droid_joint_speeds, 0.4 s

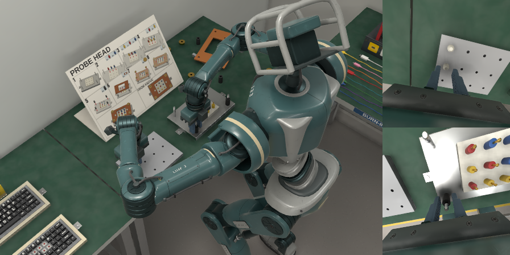R joints 82 -1 -93 99 -98 88 -80, 319 95 44, -1 0 -100, 1 -100 0, 28. L joints 113 79 -123 120 -92 79 -141, 361 360 53, -1 0 -100, 0 -100 0, 28. Torso joints 328. Base. Camera -385 871 1357, 43 -45 -78, -74 -68 -1

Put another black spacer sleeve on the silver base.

[0.17, 0.05, 0.19, 0.07, 0.20, 0.15, 0.00, 0.75, -0.01, 0.00, 0.02, 0.00, 0.00, 0.01, 0.00, 0.74, 0.000, 0.000, 0.000, 0.000]
